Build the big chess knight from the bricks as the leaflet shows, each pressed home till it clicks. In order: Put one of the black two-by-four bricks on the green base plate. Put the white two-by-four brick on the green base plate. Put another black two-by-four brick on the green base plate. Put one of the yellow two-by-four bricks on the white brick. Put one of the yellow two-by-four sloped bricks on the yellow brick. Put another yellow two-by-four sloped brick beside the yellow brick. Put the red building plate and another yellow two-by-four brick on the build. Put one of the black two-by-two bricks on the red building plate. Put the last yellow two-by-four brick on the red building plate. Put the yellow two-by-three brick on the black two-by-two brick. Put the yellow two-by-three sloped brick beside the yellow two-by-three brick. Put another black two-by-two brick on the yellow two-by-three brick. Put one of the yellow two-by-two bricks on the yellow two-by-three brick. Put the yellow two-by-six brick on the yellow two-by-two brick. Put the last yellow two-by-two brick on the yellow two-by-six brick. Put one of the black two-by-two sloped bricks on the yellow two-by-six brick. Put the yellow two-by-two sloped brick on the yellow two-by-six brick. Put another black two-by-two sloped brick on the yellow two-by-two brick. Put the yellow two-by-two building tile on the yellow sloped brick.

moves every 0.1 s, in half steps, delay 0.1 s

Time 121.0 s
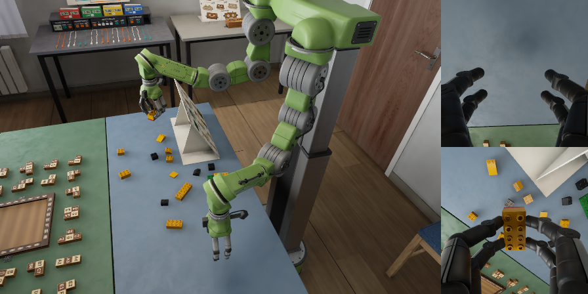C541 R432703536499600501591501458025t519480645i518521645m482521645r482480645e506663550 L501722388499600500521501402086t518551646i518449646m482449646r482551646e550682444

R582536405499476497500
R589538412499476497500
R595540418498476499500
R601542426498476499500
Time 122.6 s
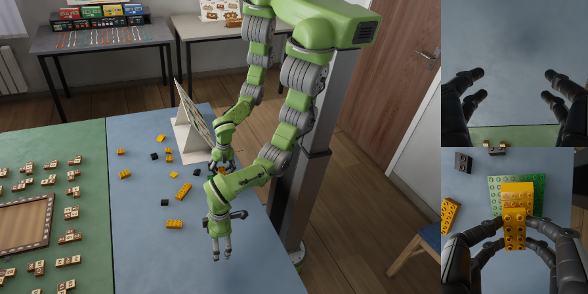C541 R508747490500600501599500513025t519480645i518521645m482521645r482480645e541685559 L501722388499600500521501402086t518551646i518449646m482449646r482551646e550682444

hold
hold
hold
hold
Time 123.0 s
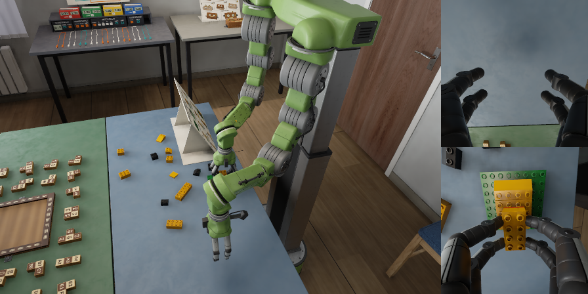C541 R508749490500600500599500514025t519480645i518521645m482521645r482480645e541686560 L501722388499600500521501402086t518551646i518449646m482449646r482551646e550682444

hold
R500498506
hold
hold
hold
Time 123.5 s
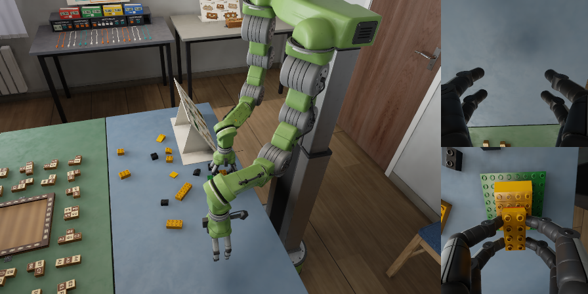C541 R508749490500600500599500513025t519480645i518521645m482521645r482480645e541686560 L501722388499600500521501402086t518551646i518449646m482449646r482551646e550682444

R499504515
R497508528502502501500
R497510528
R497512520
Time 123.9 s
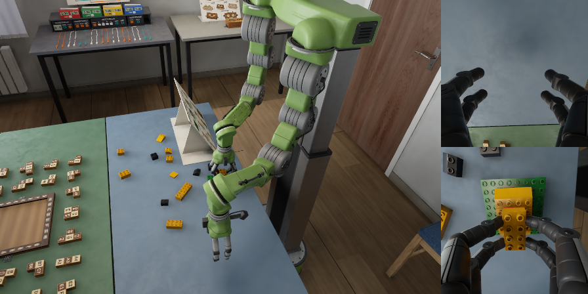C541 R508751494500600501599500513025t519480645i518521645m482521645r482480645e542686563 L501722388499600500521501402086t518551646i518449646m482449646r482551646e550682444

R499510510
R500508506
R501508503
R502508501
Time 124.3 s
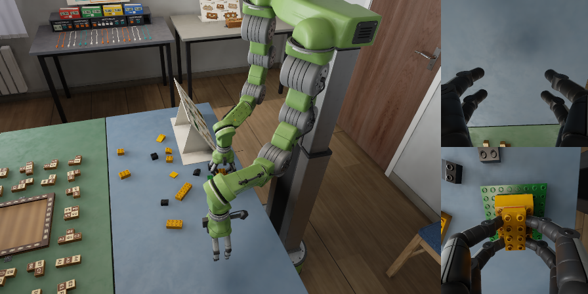C541 R507753495500600501599500513025t519480645i518521645m482521645r482480645e543686563 L501722388499600500521501402086t518551646i518449646m482449646r482551646e550682444

hold
R501502503
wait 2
R501510504
R503520505
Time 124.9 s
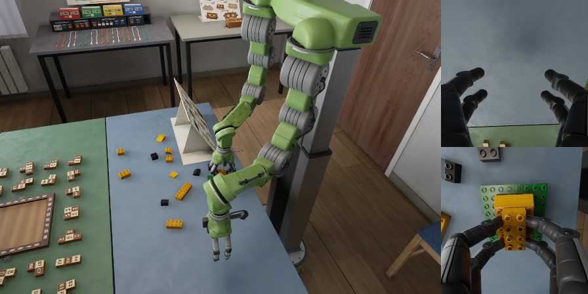C541 R507753495500600500599500513025t519480645i518521645m482521645r482480645e543686563 L502722388499600500521501402086t518551646i518449646m482449646r482551646e550682444

R503530505
R504538508
R504532508501500498500
R504532508
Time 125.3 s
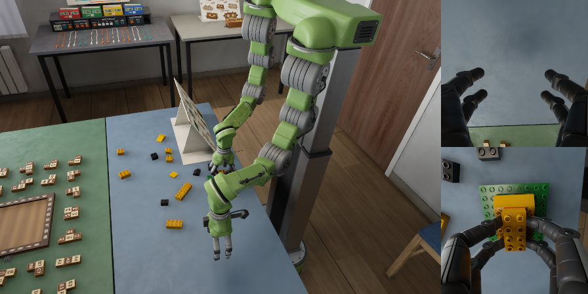C541 R507754495499600499599501513025t519480644i518520644m482521644r482480644e543686563 L502722389499600500521500402086t518551646i518449646m482449646r482551646e550682444

hold
hold
R503514505t500510497i500484495m500483495r500516495
R501500504t500499500i500499500m500499500r500501500
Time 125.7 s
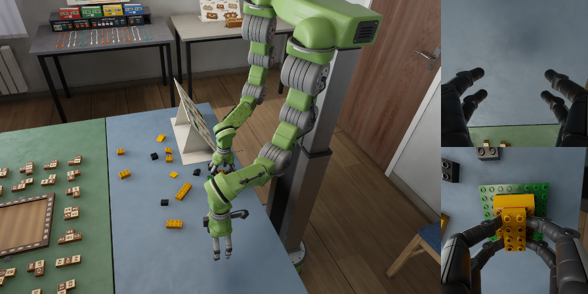C541 R507754495499600500599501513025t519479645i518520644m482521644r482480644e543686563 L502722389499600500521500402086t518551646i518449646m482449646r482551646e550682444

R501500503i500501500m500501500r500499500
R501500503t500499500i500501500m500501500
Rt500499500i500501500m500501500r500499500
Rt500498500i500501500m500502500r500498500
